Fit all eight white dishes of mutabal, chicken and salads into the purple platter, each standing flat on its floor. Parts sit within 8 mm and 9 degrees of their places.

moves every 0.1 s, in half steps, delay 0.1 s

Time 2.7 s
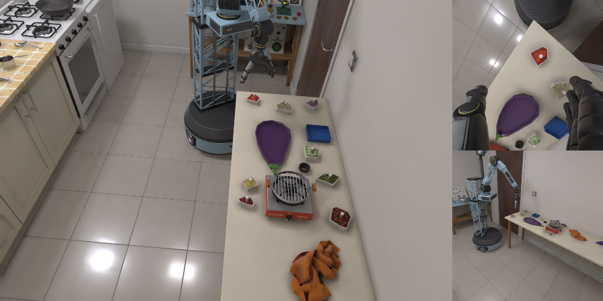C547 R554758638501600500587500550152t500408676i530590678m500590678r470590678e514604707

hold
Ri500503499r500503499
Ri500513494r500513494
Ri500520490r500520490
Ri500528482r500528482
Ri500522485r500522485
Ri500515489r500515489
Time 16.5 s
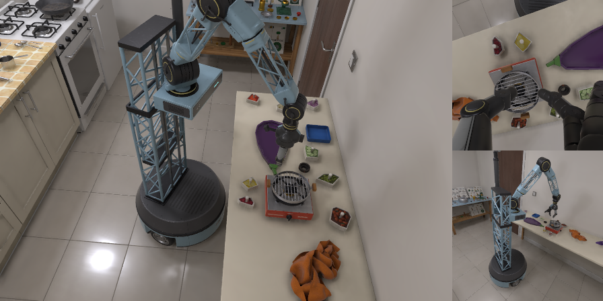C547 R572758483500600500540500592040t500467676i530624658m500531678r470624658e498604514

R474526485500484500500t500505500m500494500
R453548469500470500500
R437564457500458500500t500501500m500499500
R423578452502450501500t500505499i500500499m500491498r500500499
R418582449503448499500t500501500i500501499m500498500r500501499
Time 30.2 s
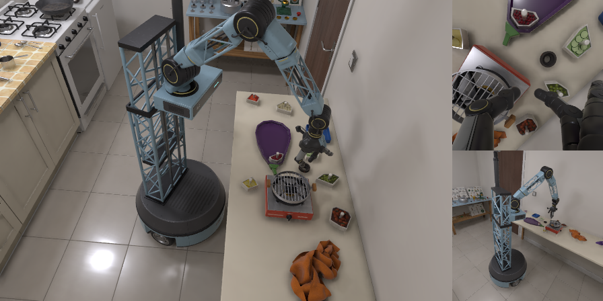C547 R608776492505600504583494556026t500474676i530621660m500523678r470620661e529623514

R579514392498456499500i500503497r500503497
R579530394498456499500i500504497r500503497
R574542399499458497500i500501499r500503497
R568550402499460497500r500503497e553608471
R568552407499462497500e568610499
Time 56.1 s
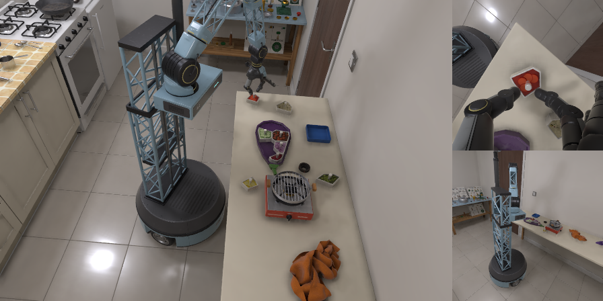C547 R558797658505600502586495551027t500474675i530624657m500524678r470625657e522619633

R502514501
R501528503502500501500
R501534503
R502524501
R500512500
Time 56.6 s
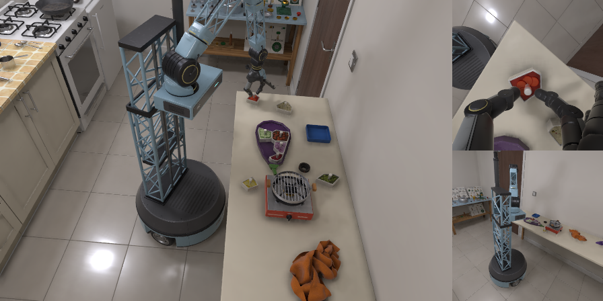C547 R559802658504600503586495551027t500474675i530624657m500524678r470625657e525623634

R500504500
hold
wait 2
R500500500t500502500m500497500
R500502500t500506500m500494500
Rt500509500m500490500
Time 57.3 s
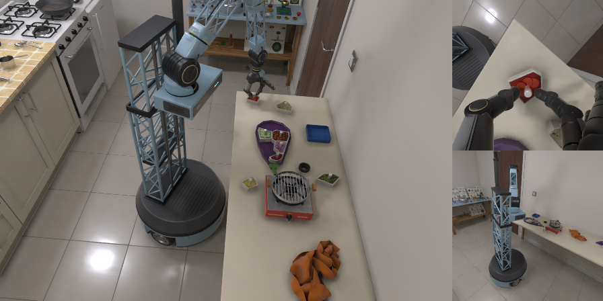C547 R558804658504600503586495551025t500474675i530624657m500523678r470625657e526624635

R499502502t500501500m500497499
R500502500t500508497i500496504m500487495r500496504
R498504499t500514494i500493506m500477489r500493506
Rt500520491i500493506m500470485r500493506
Rt500518492i500492506r500492506
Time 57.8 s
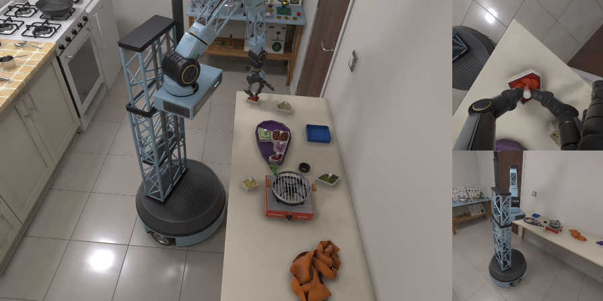C547 R558804659504600503586495551010t500481674i530620661m500514676r470620661e526625635

R500490500t500518493i500492506r500492506
R499476497i500492506m500473487r500492506
R502456487500504500500i500492505r500492505
R503446468500508500500i500492505r500492505
R507450434500516500500i500492505m500472486r500493504
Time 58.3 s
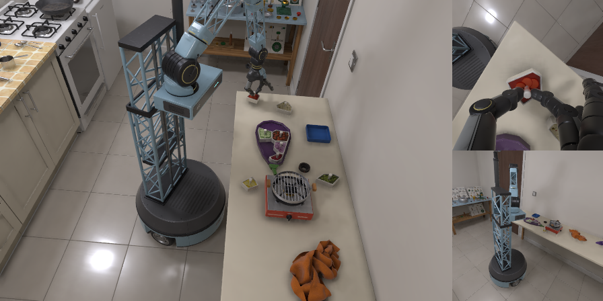C547 R559797656505600503587495549009t500482674i530607670m500514676r470607670e523619631

R510462404500524500500i500492505r500492504
R512472383499530502500
R514476375499532502500t500518492r500494503
R513480372499532502500r500494503
R513480372500532500500
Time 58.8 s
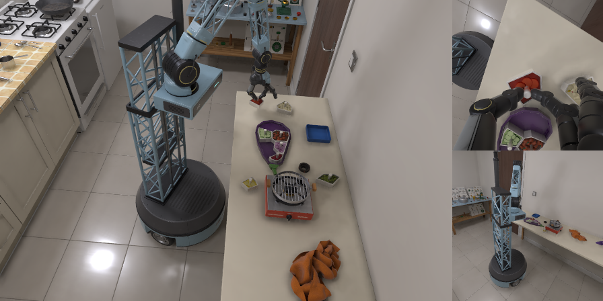C547 R562790631505600502596495528009t500482674i530600675m500514676r470599674e524612616

R513480372498532499500
R514478370498532499500
R513480372499532502500
R514482370499532502500
R514488370499532502500
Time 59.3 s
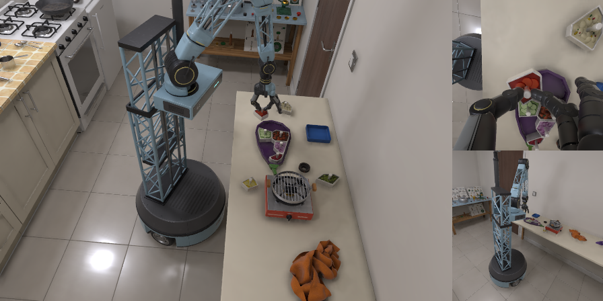C547 R565785598505600501600495500009t500482674i530600675m500514676r470595676e526606595

R514492370498532499500
R514498370498532499500
R514504375498532499500
R512518392500528500500
R510532415500522500500
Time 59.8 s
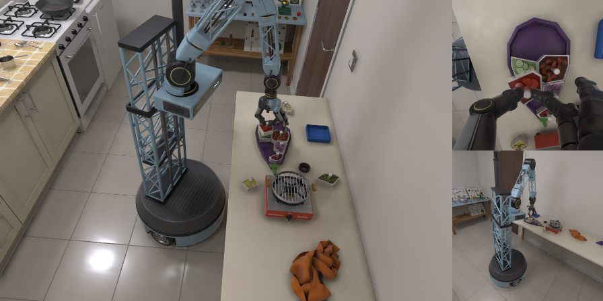C547 R569786563505600499595495470009t500482674i530600675m500514676r470595676e530606571

R507538447497512501500
R504532475497506501500
R501518494
R499506497
hold
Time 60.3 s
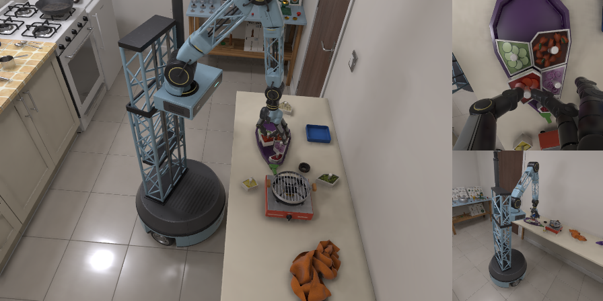C547 R570792556504600498593495464009t500482674i530600675m500514676r470595676e537611566

hold
hold
R503504499501500498500
R504508500
R504518500
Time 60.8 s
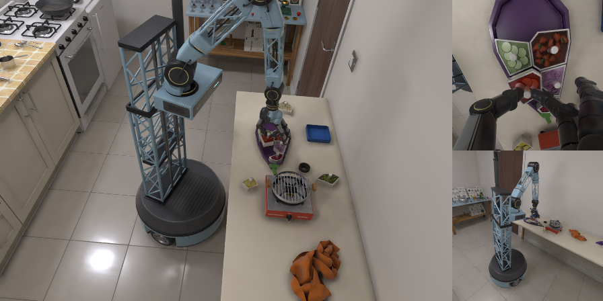C547 R570793556505600498593495464009t500482674i530600675m500514676r470595676e537611565

R502526501500498500500
R500532500
R501532498
R501526498
R500518500
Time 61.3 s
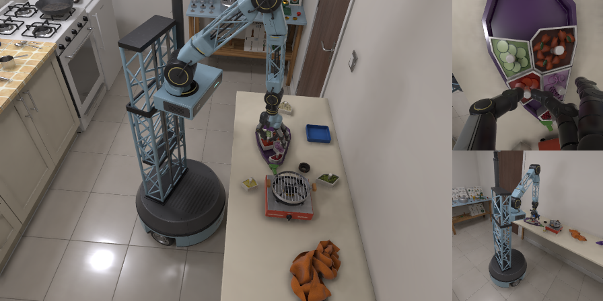C547 R570801556505600498594495465009t500482674i530600675m500514676r470595676e544618563

R500508500
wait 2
Rt500509496m500486494
R500498500t500499500m500499500
R500494500m500501500
R500490500
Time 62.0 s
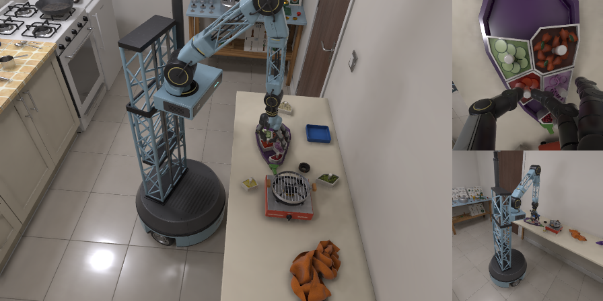C547 R570802556505600498594495465011t500480675i530600675m500515677r470595676e545619562

R498482499t500500499
R497474496500504500500t500499500m500500499
R492460480500514500500t500496500m500504500
R482450460502528501500i500506497m500506500r500507497
R472450432502548501500t500496501i500514491m500506501r500517491
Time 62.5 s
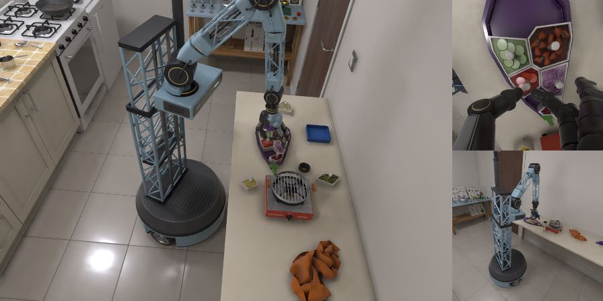C547 R570795553505600498591494459016t500478675i530600675m500518676r470595676e540615563

R463456409500564500500t500497501i500514491m500504501r500519489
R459460396499572502500t500497501i500512492m500503501r500515490
R457462391499576502500i500513490r500511492
R455464390499576502500i500510492r500511491
R454468391499576502500
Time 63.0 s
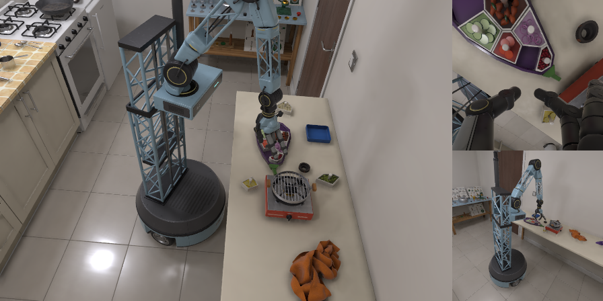C547 R560784529503600496553495415025t500475676i530619662m500523678r470618663e528606556

R456476392499576502500i500504496
R458492393499576502500r500504497
R461522395499572502500i500502498e531530462
R463548400499568502500i500505496e545546442
R467566414499560502500i500505496r500501499
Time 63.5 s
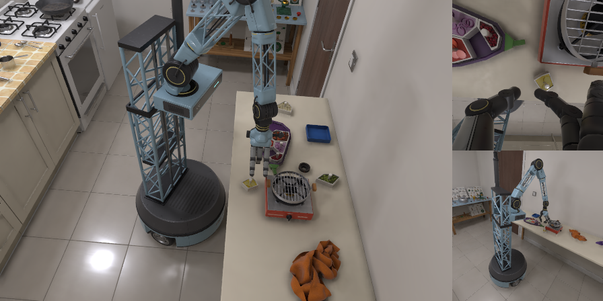C547 R548785500499600496484496401026t500474676i530622660m500523678r470624657e529609545

R472570427497548501500i500503497
R482558452497530501500
R489540477498516499500
R496518494498506499500i500503497
hold
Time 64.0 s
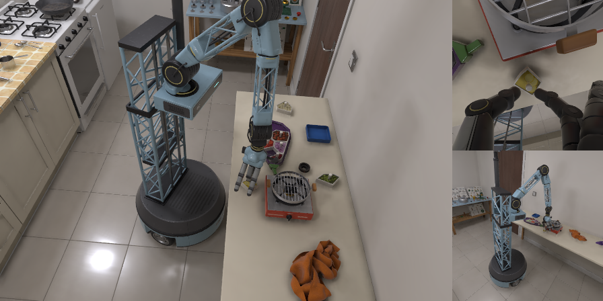C547 R543797489498600496459496409026t500474676i530622660m500523678r470625657e536619532

hold
hold
hold
R499514497
R500528496
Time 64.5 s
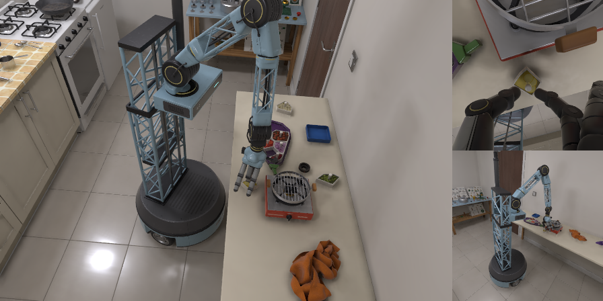C547 R543798489498600495459495409026t500474676i530623659m500523678r470625657e536620530

R500532496
R499524497
R499514502
hold
hold
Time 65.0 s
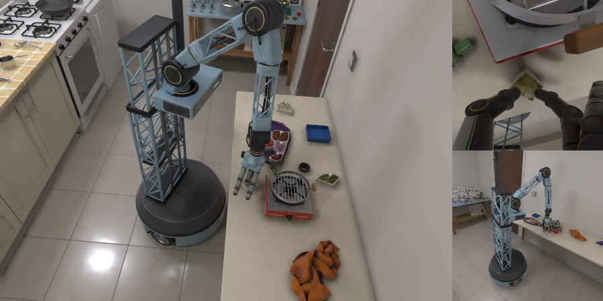C547 R543804488498600496459495409026t500474676i530623659m500523678r470625657e537623525

hold
Rt500501500i500502498m500499500
R497502501t500505500m500496500
R497502501498500499500t500508500m500492500
Rt500505500m500495500
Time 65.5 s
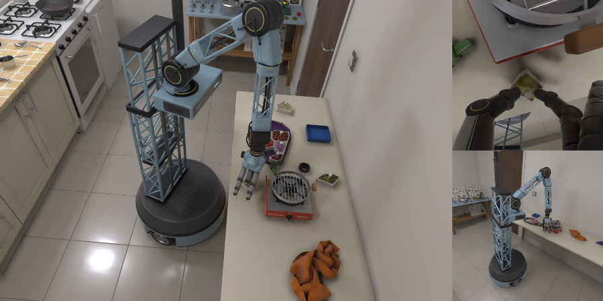C547 R543804488498600495459495409019t500478676i530622660m500520678r470625657e537623525

R500502500t500505500m500496500
Rt500504500m500496500
R500504500t500507497i500501499m500489496r500497502
R500500500t500514494i500498502m500477490r500493506
R500490500t500519490i500494505m500470484r500493506
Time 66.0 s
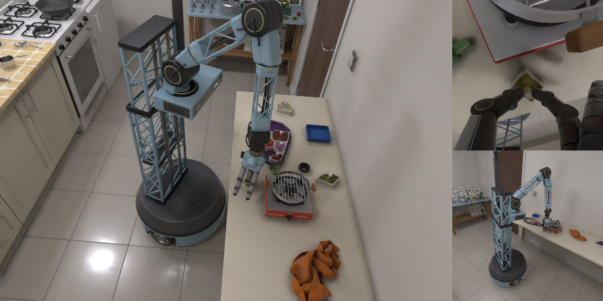C547 R543804488498600495459494409011t500482675i530621660m500516678r470623658e537624524

R502474501t500518491i500492506m500471485r500492506
R504446506500492500500t500519491i500491506m500470485r500492506
R506422514500478500500t500519492i500493505r500492506
R512406524500458500500i500492505r500492505
R518406536500440500500i500492505m500469484r500492505
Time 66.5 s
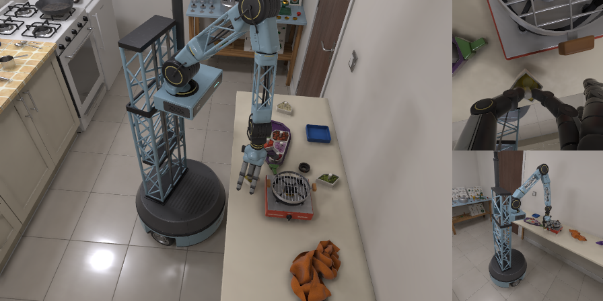C547 R544790491499600494474495404009t500483675i530610669m500515677r470610668e531613536

R525424544500428500500r500492505
R527446548501420503500i500494503r500492505
R527474548501418503500i500495502r500492505
R527490548499420502500
R527498548500420500500i500495502r500497501
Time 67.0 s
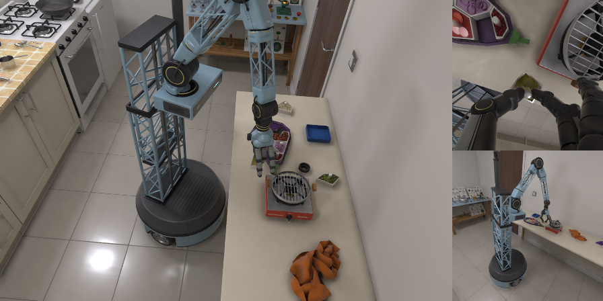C547 R550778502502600495534494406009t500483675i530600674m500515677r470600675e521603545

R529498549500420500500i500495502
R527500548502420501500
R528504546502420501500r500498501
R528506546503420499500
R528508546501420498500
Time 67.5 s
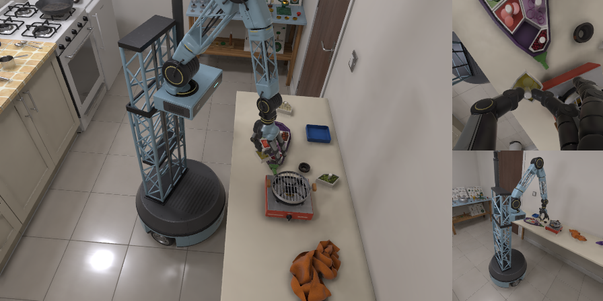C547 R558778515505600497591495458009t500483675i530595676m500515677r470596676e518602543

R527508548501420498500
R527510548500420500500
R529510549500420500500
R530510547500420500500
R528510546502422501500
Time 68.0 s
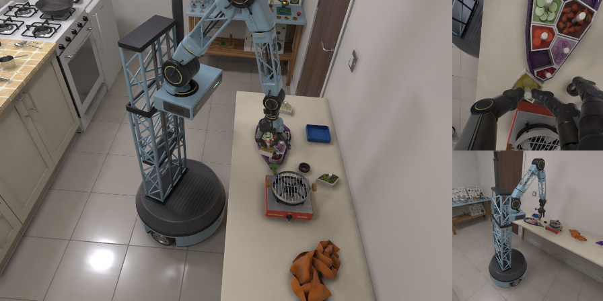C547 R565781526505600500597495522009t500483675i530595676m500515677r470595676e520604541

R528510546502422501500
R528512546500422500500
R527514543501426498500
R522528536503442499500
R515540523502460501500
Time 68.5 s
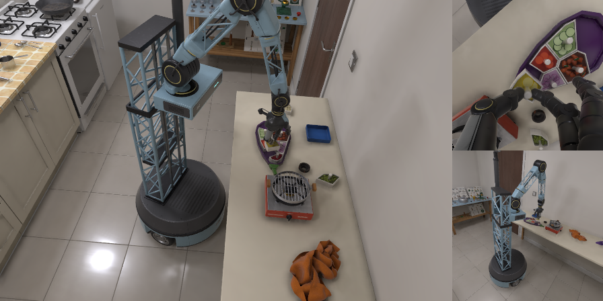C547 R572784538504600504562495578009t500483675i530595676m500515677r470595676e524608537

R507542513500480500500
R504532506
R499516502501500498500
hold
hold
